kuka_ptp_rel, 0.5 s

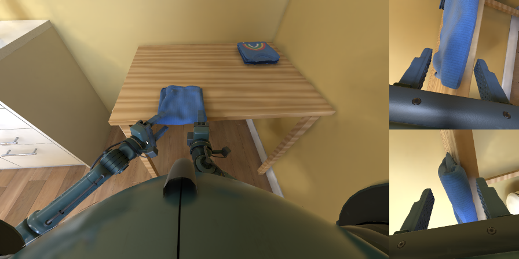R joints 8 13 -54 112 -59 -66 -20, 470 -51 781, 99 -7 -15, -14 2 -99, 60. L joints 4 38 -37 115 -1 -10 -51, 475 88 777, 79 -61 -11, -13 0 -99, 60. Torso joints 276. Base. Head -4 52. Camera 104 -5 1197, 61 -4 -79, -7 -100 0

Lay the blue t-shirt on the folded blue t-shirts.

R: PTP_REL {A1 1.44, A2 -0.52, A3 0.87, A4 -1.74, A5 1.21, A6 0.95, A7 -0.02}
L: PTP_REL {A1 2.74, A2 0.08, A3 -1.20, A4 -2.09, A5 1.01, A6 0.49, A7 0.45}
L: GRIP(57.0)
